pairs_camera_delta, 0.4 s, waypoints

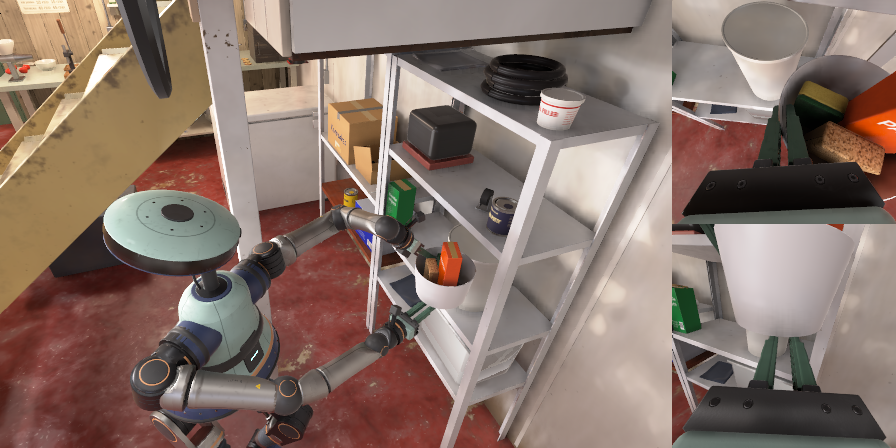R 284 242 1248, 76 -40 51, 65 44 -62, 15. L 294 102 1294, 67 40 63, 48 41 -77, 6. Camera 1938, 1 -81 -59

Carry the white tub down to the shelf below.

R: position x=-2 y=+25 z=+21 rotation rx=-0.2 ry=-0.2 rz=-0.5 grip=-1 | L: position x=+0 y=+31 z=+21 rotation rx=+0.4 ry=-0.1 rz=-0.1 grip=-6
